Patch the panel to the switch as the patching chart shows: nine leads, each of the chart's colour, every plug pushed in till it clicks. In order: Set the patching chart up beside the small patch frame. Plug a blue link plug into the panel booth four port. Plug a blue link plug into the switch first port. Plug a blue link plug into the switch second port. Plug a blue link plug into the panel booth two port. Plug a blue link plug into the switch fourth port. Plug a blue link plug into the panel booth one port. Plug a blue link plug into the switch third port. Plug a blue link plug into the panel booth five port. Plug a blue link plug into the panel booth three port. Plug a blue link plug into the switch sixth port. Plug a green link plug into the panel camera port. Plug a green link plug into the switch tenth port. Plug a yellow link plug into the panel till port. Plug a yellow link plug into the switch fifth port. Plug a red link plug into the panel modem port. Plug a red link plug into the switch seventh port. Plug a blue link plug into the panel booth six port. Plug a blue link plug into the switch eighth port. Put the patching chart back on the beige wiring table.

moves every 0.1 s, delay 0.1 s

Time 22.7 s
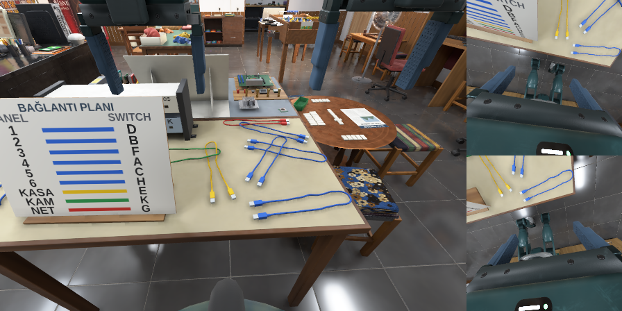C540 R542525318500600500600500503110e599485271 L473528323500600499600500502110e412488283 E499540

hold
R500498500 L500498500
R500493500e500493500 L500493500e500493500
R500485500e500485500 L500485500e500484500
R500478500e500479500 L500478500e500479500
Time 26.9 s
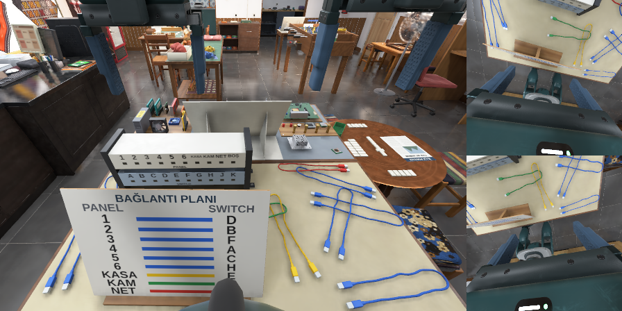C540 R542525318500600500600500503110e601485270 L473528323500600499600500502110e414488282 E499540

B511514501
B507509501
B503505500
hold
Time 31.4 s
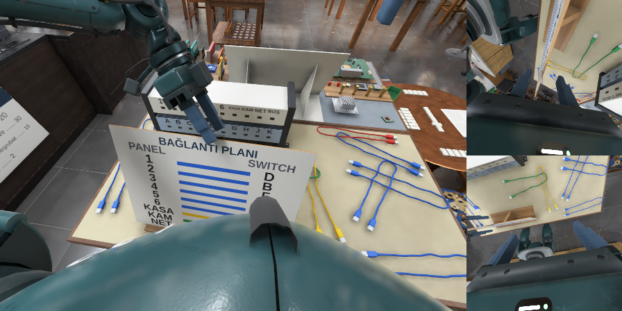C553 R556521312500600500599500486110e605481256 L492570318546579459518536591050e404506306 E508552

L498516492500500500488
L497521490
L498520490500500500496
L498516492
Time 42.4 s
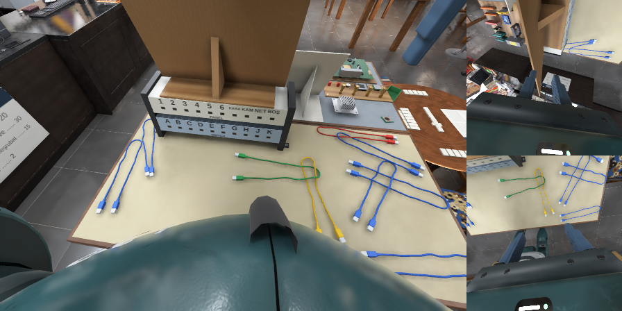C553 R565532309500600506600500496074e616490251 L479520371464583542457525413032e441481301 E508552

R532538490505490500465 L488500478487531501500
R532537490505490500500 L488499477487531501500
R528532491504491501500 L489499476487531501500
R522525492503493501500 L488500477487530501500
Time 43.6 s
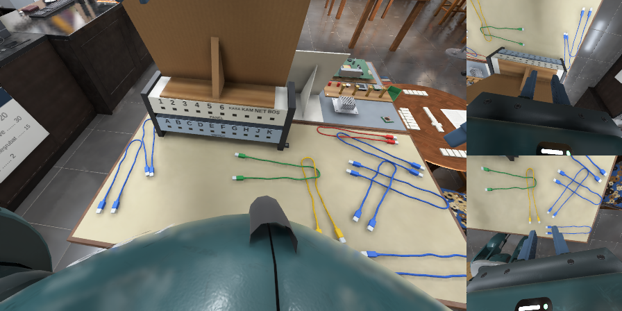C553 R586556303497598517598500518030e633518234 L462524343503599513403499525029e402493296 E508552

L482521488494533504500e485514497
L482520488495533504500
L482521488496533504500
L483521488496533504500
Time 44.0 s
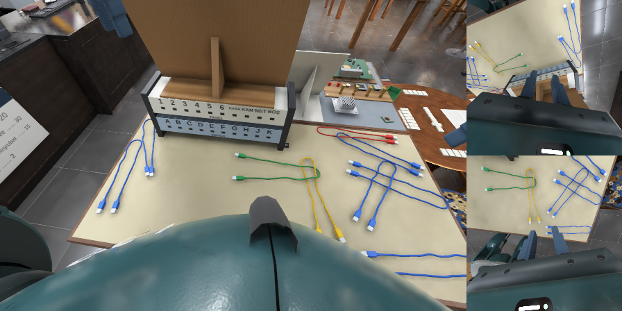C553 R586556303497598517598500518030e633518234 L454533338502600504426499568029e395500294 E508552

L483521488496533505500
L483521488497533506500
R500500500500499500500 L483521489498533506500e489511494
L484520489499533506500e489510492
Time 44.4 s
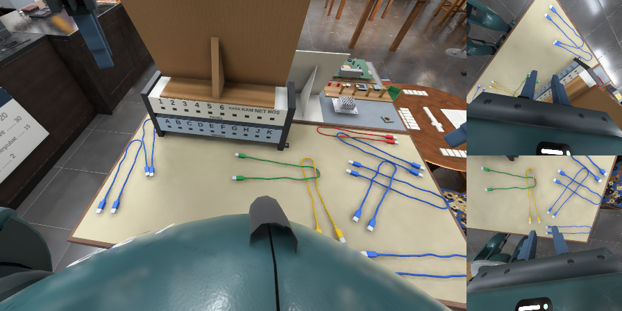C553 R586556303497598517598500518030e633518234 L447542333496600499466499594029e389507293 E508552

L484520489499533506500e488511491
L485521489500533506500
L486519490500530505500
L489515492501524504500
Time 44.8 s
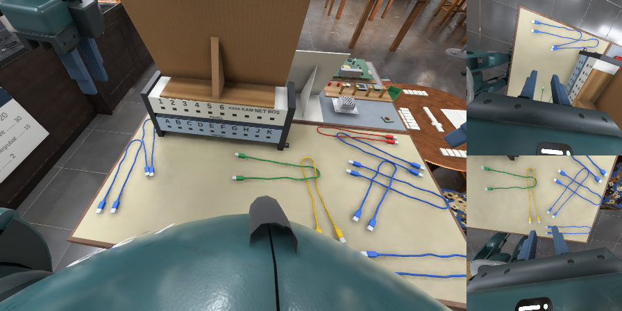C553 R586556303497598517598500519030e633518234 L440551328487599503514499599029e384512290 E508552

L492510494500517503500
L496506497500510502500
L498503499500505501500
hold
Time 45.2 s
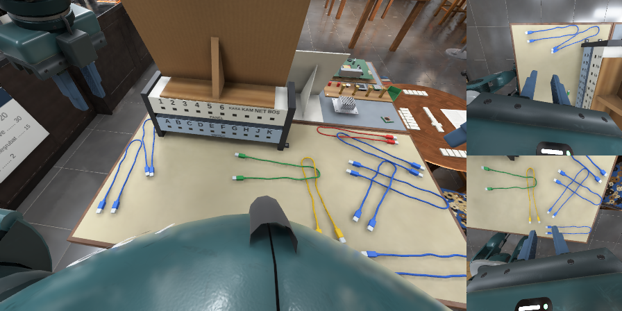C553 R586556303497598517598500519030e633518234 L437555326484599507540500592029e381516287 E508552

hold
hold
R500502500 L501501500
R500507500e500508500 L500507500e501505500
R500515500e500516500 L500515500e500514500
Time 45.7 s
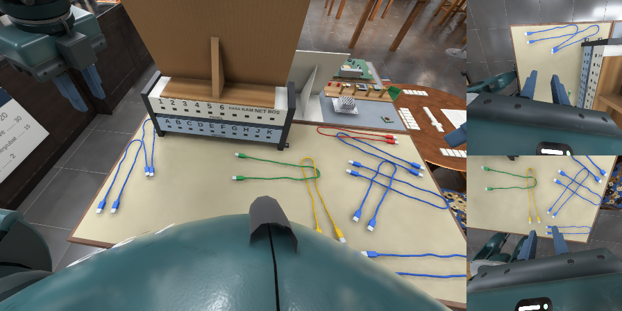C553 R586556303497598517598500519030e633518234 L437556326484598507541500591029e381516287 E508552

R500522500e500521500 L500522500e500521500
R500527500e501523499 L500527500e499523500
R500524500e500522499 L500524500e500521500
R500521500e500521500 L500521500e500521500
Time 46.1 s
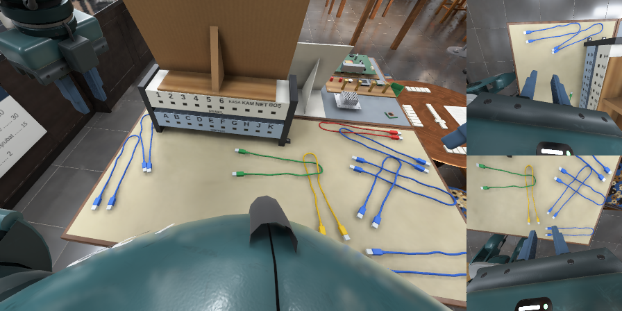C553 R586557303497598517598500519030e633519234 L437557325484598507541500591029e381516287 E508552

R500519500e500521500 L500519500e500521500
R500521500e500521500 L500521500e500521500
R500521500e500521500 L500521500e500521500
R500520500e500521500 L500520500e500521500
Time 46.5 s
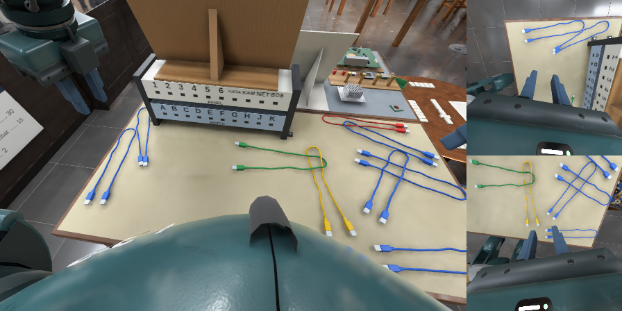C553 R587557303497598517598500519030e633519234 L437557325484598507541500591029e381516287 E508552

R500520500e500521500 L500520500e500521500
R500516500e499519500 L500516500e501519500
R500509500e499513500 L500509500e501513501
hold
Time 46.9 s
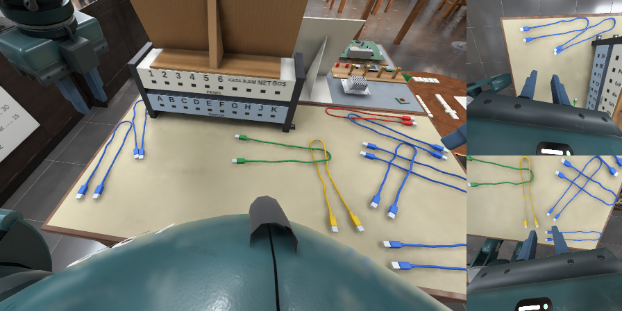C553 R586557303497598517598500519030e633518234 L437556325484598507541500591029e381516286 E508552

hold
hold
hold
hold
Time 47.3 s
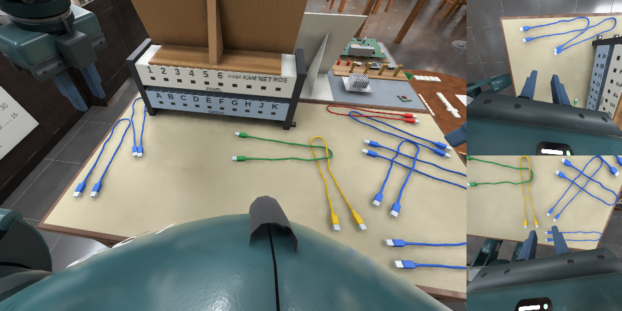C553 R586556303497598517598500519030e633518234 L437555326484598507541500591029e381516287 E508552

B500501500
B499505500
B497510500
B496516499
B495521499
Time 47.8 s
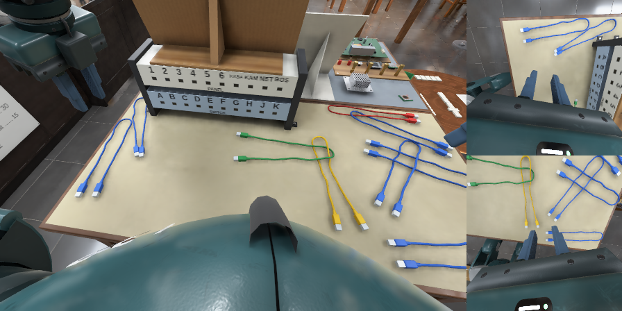C553 R586556303497598517598500519030e632518234 L437555325484598507541500591029e380516286 E508552

B494525499
B493528499
B492531499
B492534499
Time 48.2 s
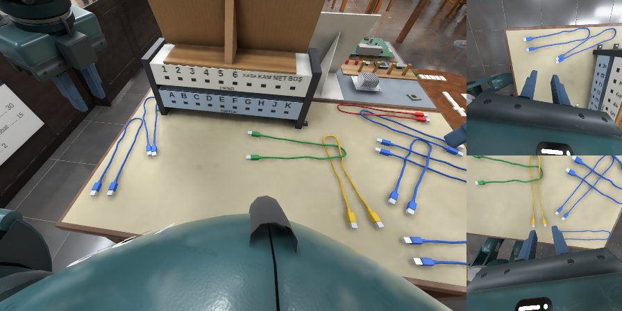C553 R587556303497598517598500519030e633518234 L437556325484598507541500591029e381516287 E508552

B491537499
B491538499
B491538498
B491537498
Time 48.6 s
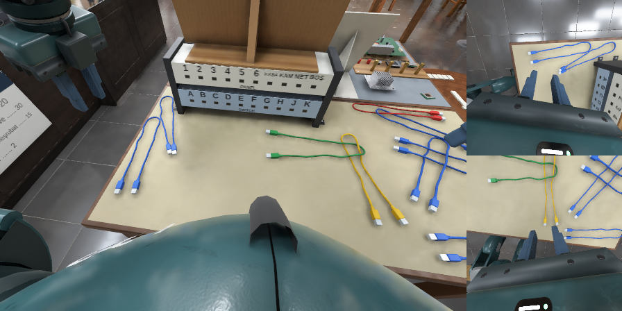C553 R587556303497598517598500519030e633518234 L437556325484598507541500591029e381516287 E508552

B491537499
B492535499
B492533499
B493529499
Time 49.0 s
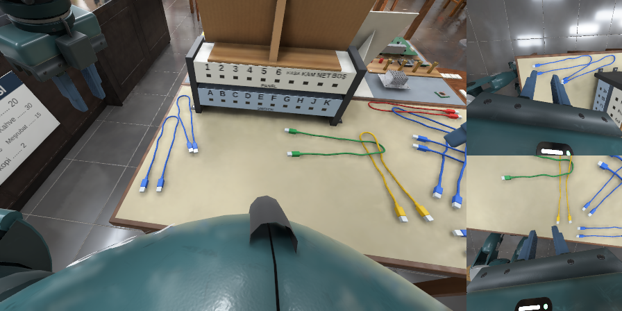C553 R587556303497598517598500519030e633518234 L437556326484598507541500591029e381516287 E508552

B494526499
B495522499
B496517499
B497512500
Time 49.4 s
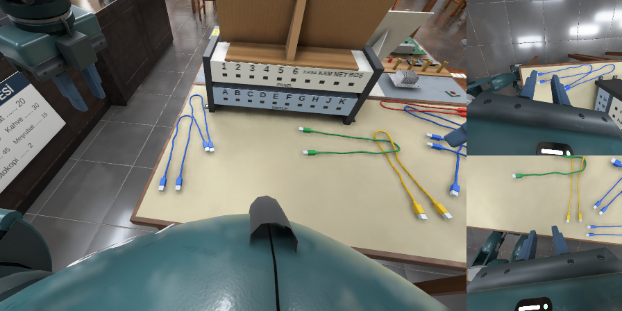C553 R587556303497598517598500519030e632518234 L437556326484598507541500591029e380516287 E508552

B498507500
hold
hold
hold
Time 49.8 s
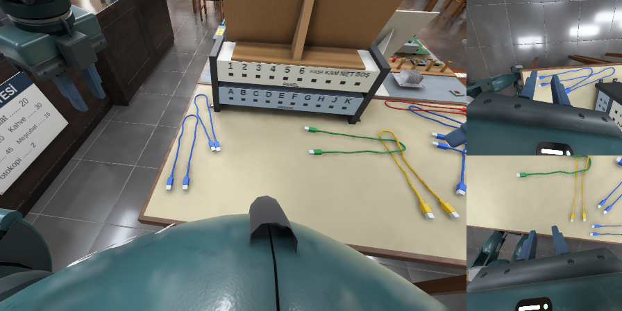C553 R587556303497598517598500519030e633518234 L437556325484598507541500591029e381516287 E508552

hold
hold
L508508508500504500500
L516517516501509501497
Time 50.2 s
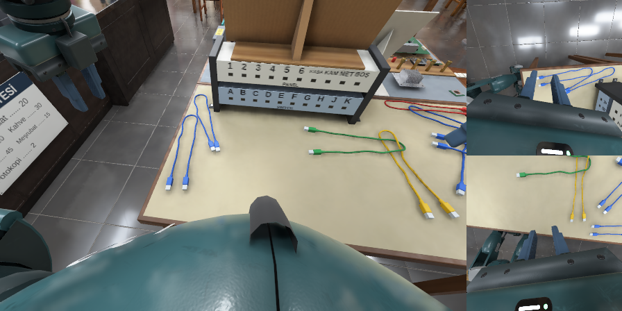C553 R587556303497598517598500519030e633518234 L437556325484598507541500591029e381516287 E508552

L524527525501513502500
L529531530501516502500
L532534532501517501500
L532534532502517501500
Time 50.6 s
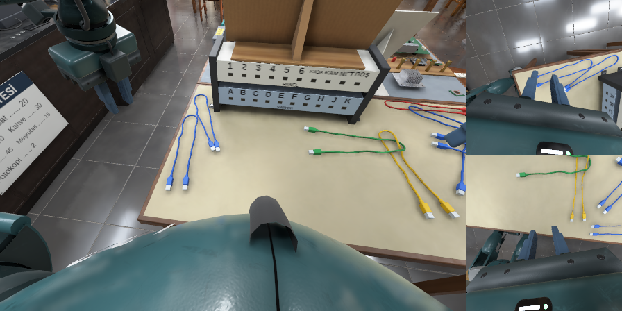C553 R587556303497598517598500519030e633518234 L446565335483598510556501583026e388516296 E508552

L532534532502518501500e528505527
L532533532502518501500
L533534532502518501500
L533534532502517501500
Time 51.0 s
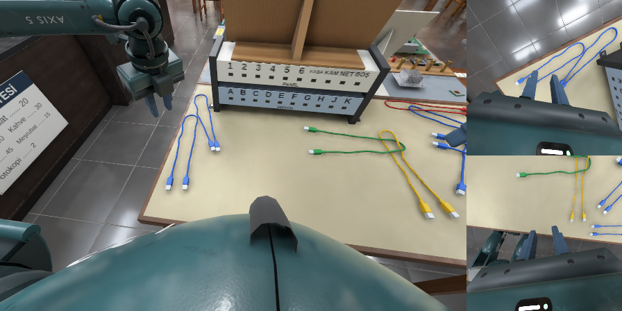C553 R586556303497598517598500519030e633518234 L459579348485598516575501566026e400518308 E508552

L532534532503517501500
L531534531503517500500
L525533525502514500500
L518531518502510500500
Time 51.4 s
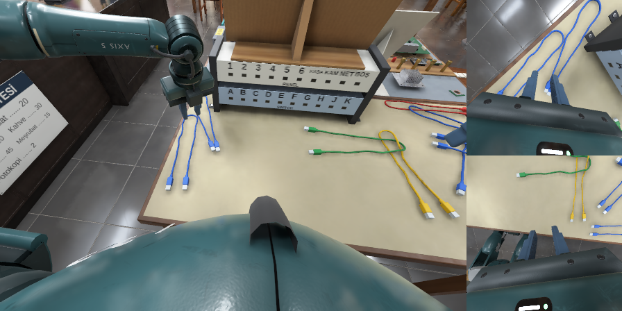C553 R586556303497598517598500519030e633518234 L471592360488597521587501549026e414525317 E508552

L510524510501505500500
L503516503501502500500
L500507500
L499502500
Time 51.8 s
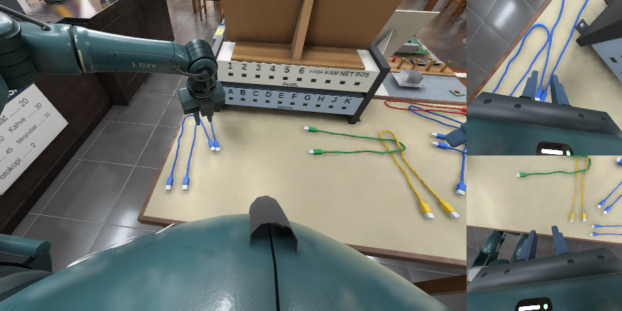C553 R586556303497598517598500519030e633518234 L478604366490597523593500538026e420530320 E508552

hold
hold
L499510503500500500492
L498521507500500500489
L497526507
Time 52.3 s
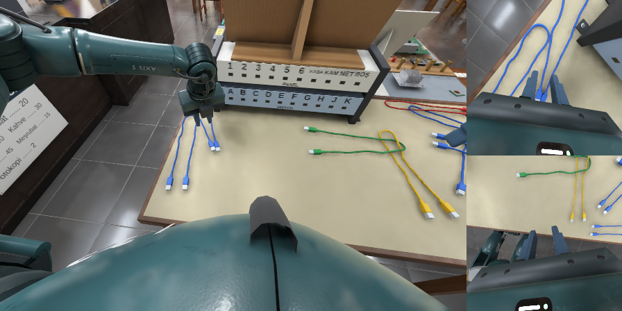C553 R587556303497598517598500519030e633518234 L478606367490597524593500537024e420531320 E508552

L498524505
L499518502e504506502
L500512500
L500505500
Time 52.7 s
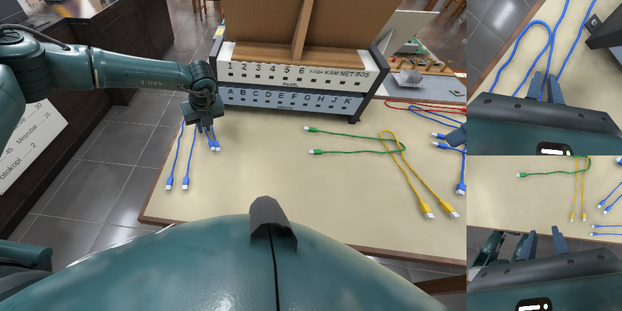C553 R587556303497598517598500519030e633518234 L477615369490597524593500537015e422536321 E508552

hold
L500504500499500499500
L500504500499500499485
hold
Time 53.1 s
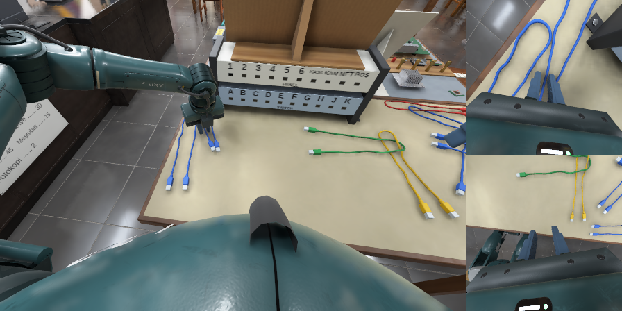C553 R587556303497598517598500519030e633518235 L477616369490597524593500538015e422536321 E508552

L502504500500500500500
hold
hold
hold
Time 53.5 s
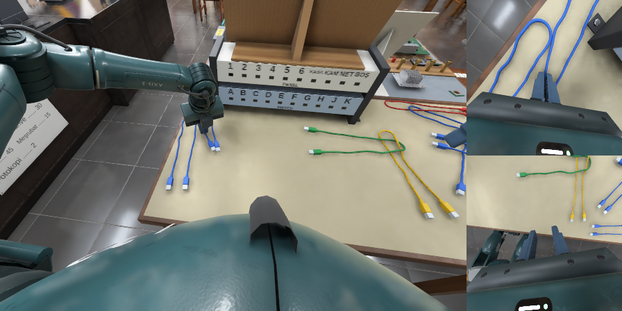C553 R587556303497598517598500519030e633518235 L477616369490597524593501538004e422536321 E508552

L505493496
L510483491
L513478484500498500500
L517482475500497500500
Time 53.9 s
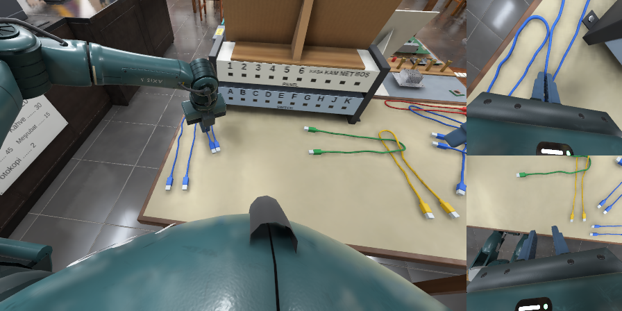C553 R586556303497598517598500519030e633518234 L479612366490597524593500538004e422534321 E508552

L520490471500497500500
L521496469499496500500
L522499469499496500500
L522501469500496500500
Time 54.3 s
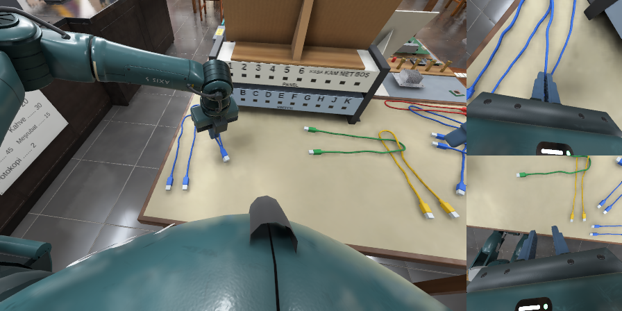C553 R587556303497598517598500519030e633518234 L487608354489597523590500543004e424532321 E508552

L520504468500495500500
L518508468500495500500
L516514471499495499500
L512518475499495500500
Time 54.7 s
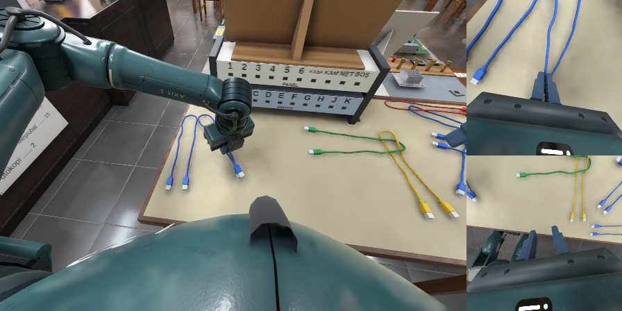C553 R586556303497598517598500519030e633518234 L495611341487597523587500549004e431532323 E508552

L508515482500496500500
L505509488500498500516
L502504495
hold
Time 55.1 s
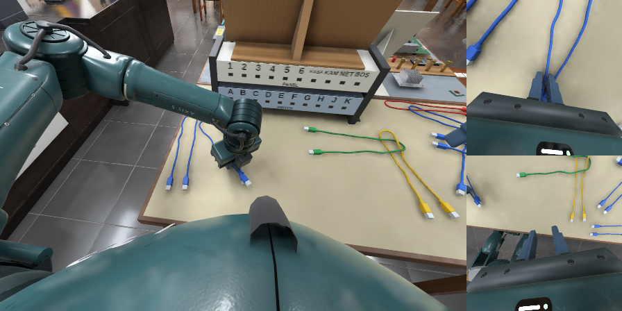C553 R586556303497598517598500519030e633518234 L498616334486597522585500553015e436536324 E508552

L500501500
L500499500
L501491498
L503481496e501485500
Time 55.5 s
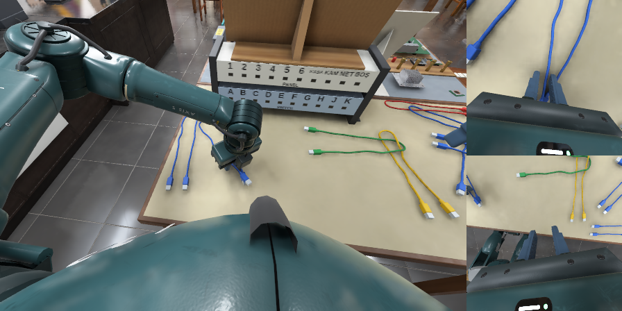C553 R587556303497598517598500519030e633518234 L498616334486597521585500553020e436536324 E508552

L504475495e501483499
L504476495500499500500
L502483496
L501488498
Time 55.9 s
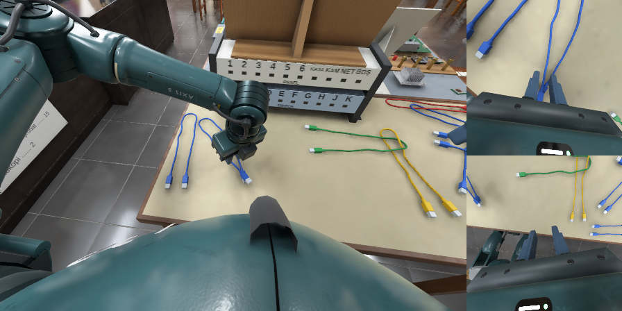C553 R587554303497598517598500519030e632517234 L500604331486597522585500553020e436529323 E508552

L501495498
hold
hold
hold
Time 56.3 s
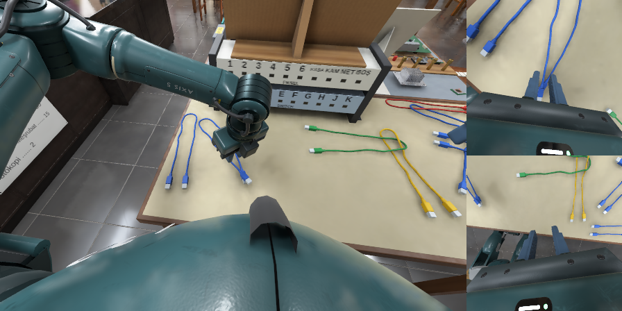C553 R586554303497598517598500519030e632517235 L500602331486597521584500554020e436528323 E508552

L498511506500501500496
L496522511500501500494
L496527511
L497525507
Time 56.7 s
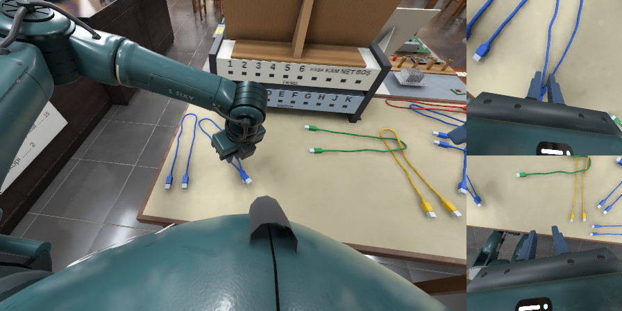C553 R586554303497598517598500519030e633517235 L500607333486597521585500553014e436530324 E508552

L499519503
L500513501
L500506500
hold
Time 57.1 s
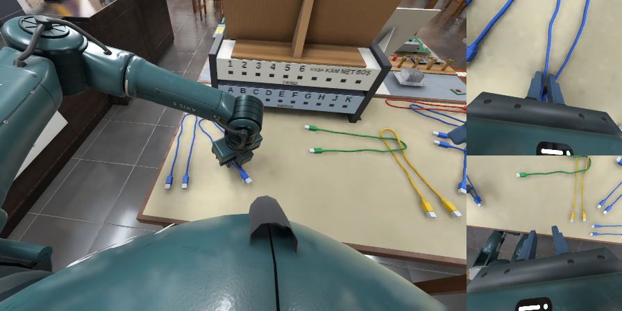C553 R587554303497598517598500519030e633517235 L499615335486597522585500553014e437535324 E508552

L500504500500501500486
hold
hold
hold
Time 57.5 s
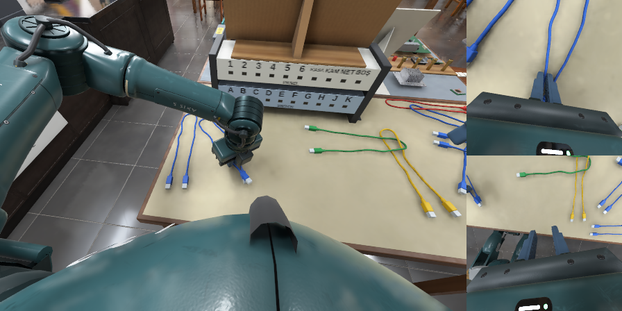C553 R587554303497598517598500519030e633517235 L499615335486597522585500552005e437535324 E508552

hold
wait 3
L503492503
L508483505500498500500
L516482510500494500500
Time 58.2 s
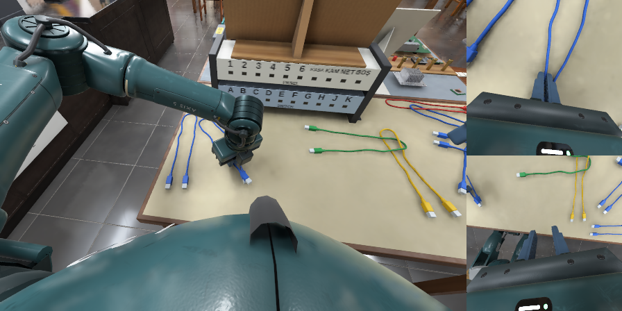C553 R587554303497598517598500519030e633517235 L499614335486597522585500552004e437534324 E508552

L523489513500491500500
L523502513500490500500
L520512511500490500500
L513514508501493500500
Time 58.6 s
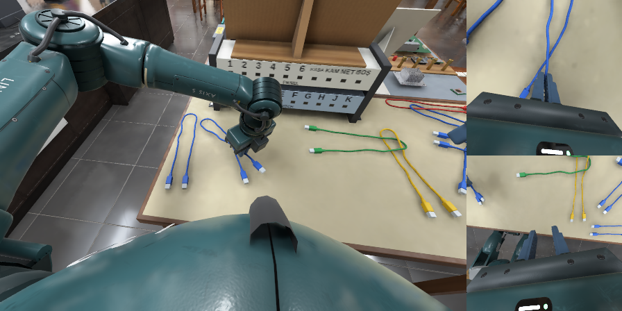C553 R586554303497598517598500519030e632517235 L507610340484597520579501561004e445534324 E508552

L506512504501497499516
L502506501
L500502500
L500500500500500500500
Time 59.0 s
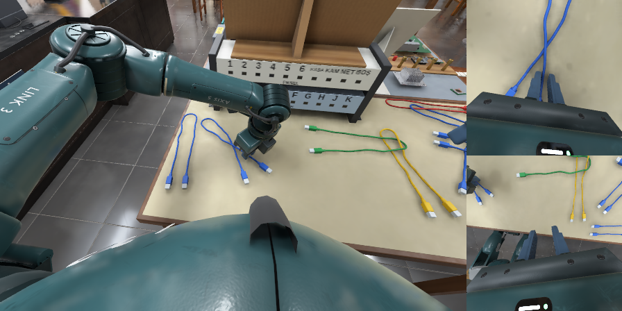C553 R586554303497598517598500519030e633517235 L511614342483597519575500566019e450537324 E508552

L500499500
L502491498
L504481496
L505476495
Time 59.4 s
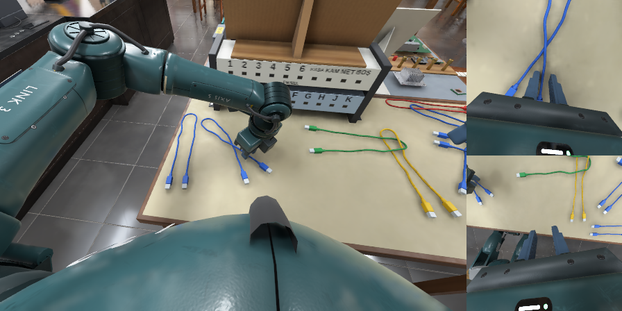C553 R587554303497598517598500519030e633517234 L511612341483597519575500566020e450537324 E508552

L504476496
L503482496
L502488498
L501495499
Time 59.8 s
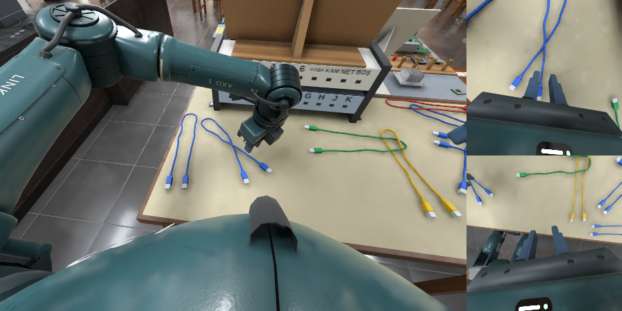C553 R586554303497598517598500519030e633517235 L513603340483597519575500566020e450532324 E508552

hold
hold
hold
R492505504501508500500 L489493500499504500504
R484510509502518500497 L477485501499509500509
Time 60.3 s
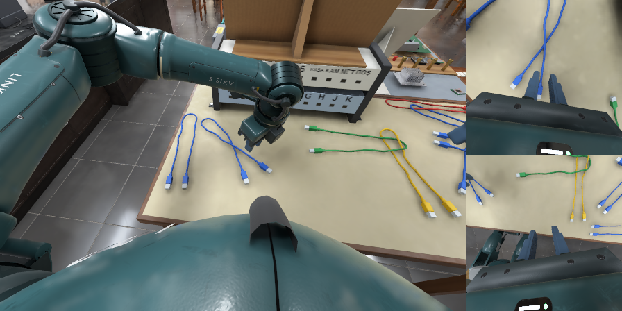C553 R587554303497598517598500519030e633517235 L513602340483597519575500566020e450531324 E508552

R476515514502526499500 L464476502499514499500
R472517516503531499500 L458473501499517499500
R470519517503534499500e480469537 L454470501499519499500
R469519517504535500500e473467540 L453470500498519500500
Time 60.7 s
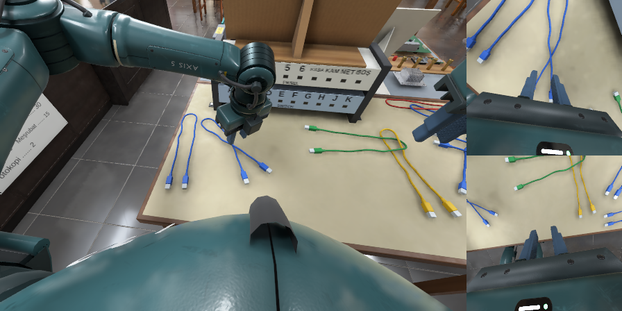C553 R578560308504598520599499485027e629510244 L500594340488597521586500552029e434525323 E508552

R469519517504535499500 L453469500498519500500
R469519517503535498500 L454469500498519500500
R469519517503535498500 L454470501498519500500
R469519517503534498500 L454470501498519500500e454492469
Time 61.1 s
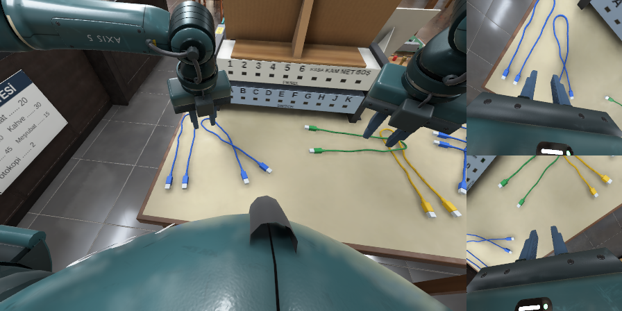C553 R564568315516597519579499439027e616497263 L481581340495598521597499526029e410520315 E508552

R469519516503534498500 L454470500498519500500
R468519515503535497500e448495541 L454469500499519501500
R467519516502535497500e447500537 L454470500498519501500
R467519516502534497500 L455470500498518501500
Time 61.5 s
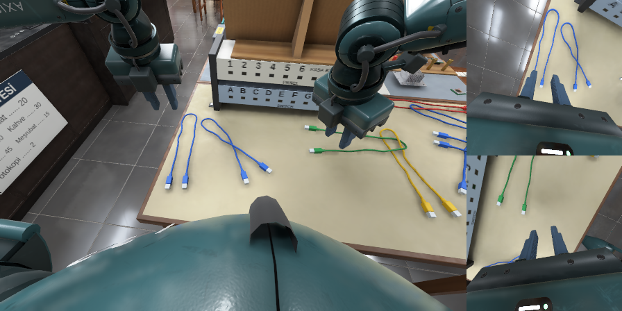C553 R551577322528595511540499408027e596493282 L461568340501598520600499498029e392518301 E508552

R467519516501534497500 L459473500499517501500
R467519515501534497500 L466477500499514501500
R466519516501534497500 L476484500499510500500
R466520516500534497500 L485491500499506500500
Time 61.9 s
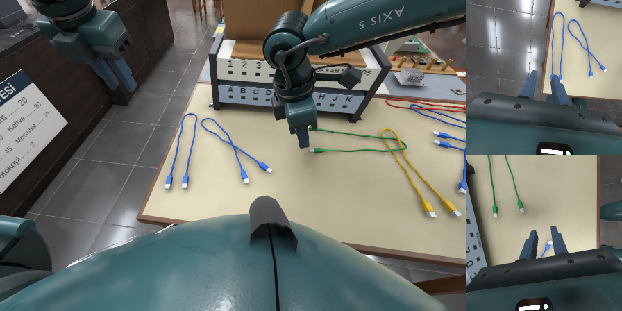C553 R537585328535594496491499400027e575498295 L444557340505598517597500474029e382520290 E508552

R466520516499534497500 L494496500
R467521515500533498500
R475526510500527498500e476536512 L500500500500500501500
R487529504500518498500e490536510
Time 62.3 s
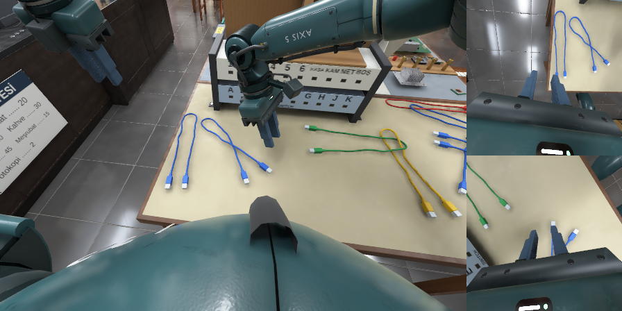C553 R522593334533592478444499417027e558511303 L441554340506598516595499469029e380521288 E508552

R496524500500509499500e501525505
R501515498e505514503
R502507499
hold
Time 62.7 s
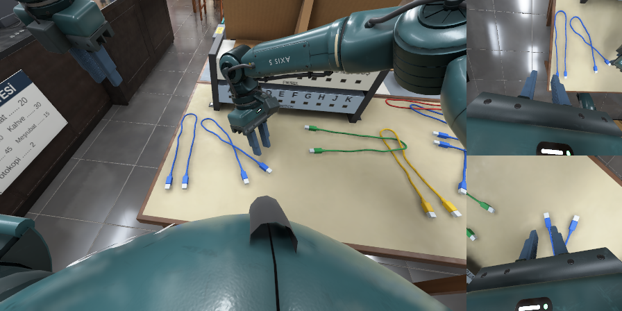C553 R519603335530591471431500428027e556523306 L440554340505599516595500469029e380521288 E508552

R500500500
hold
hold
hold
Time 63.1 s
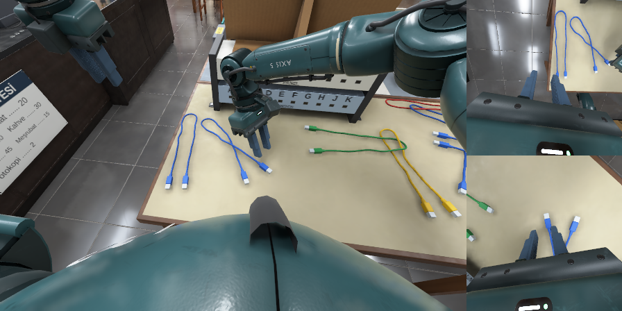C553 R519604335530591472431500428027e556523306 L440554340505599516595500469029e380521288 E508552

R500504499497501497500
R500508497494501494500
R499513494492500492500
R499515493491500491500e478528500
